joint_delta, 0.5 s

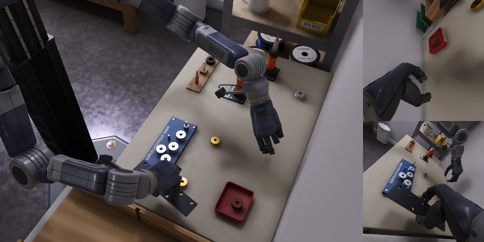R joints 26 39 -33 75 60 -93 -66, 520 -123 923, 1 7 -100, 15 99 7, 40, tips 14 19 124, 23 74 125, 6 74 125, -10 43 56, -22 42 51. L joints 26 56 -55 55 57 -51 -53, 698 162 919, 35 16 -92, -53 85 -5, 35, tips 15 -22 124, 23 -72 125, 6 -72 125, -10 -40 66, -22 -39 59. Torso joints 637. Base. Camera 835 -479 1833, -35 50 -80, 83 55 -2

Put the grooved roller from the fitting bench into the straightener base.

R500501500502500498502485t504531491i498482495m500487496r500500500l500500500 L587497514522384475656501t500500500i500499500m500500500r500500500l500500500 B500500500
